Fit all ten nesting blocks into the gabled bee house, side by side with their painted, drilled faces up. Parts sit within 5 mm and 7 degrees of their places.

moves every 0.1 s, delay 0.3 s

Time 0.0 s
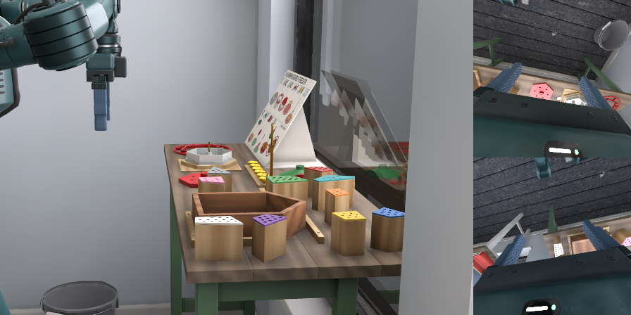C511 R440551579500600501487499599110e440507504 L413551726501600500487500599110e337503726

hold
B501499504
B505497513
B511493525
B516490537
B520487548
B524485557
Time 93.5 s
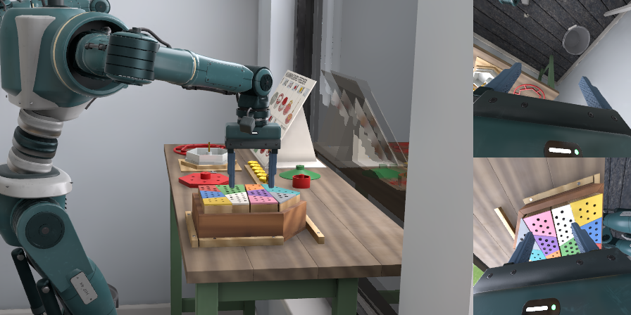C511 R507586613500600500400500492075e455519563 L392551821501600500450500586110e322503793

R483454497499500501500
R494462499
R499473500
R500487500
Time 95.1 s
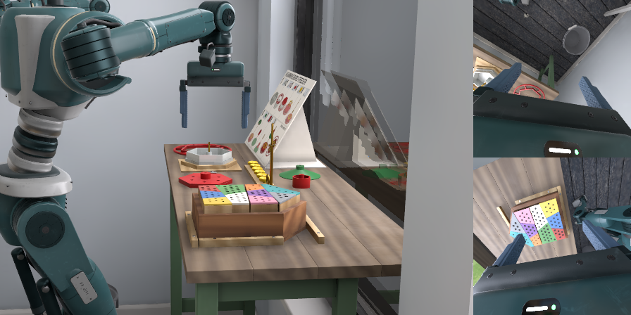C511 R490556611500600500400500492110e439517558 L392551821501600500450500586110e322503793

hold
hold
hold
hold
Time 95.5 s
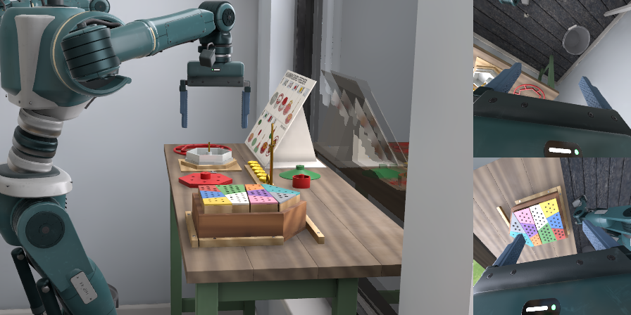C511 R490556611500600500400500492110e439517558 L392551821501600500450500586110e322503793

done
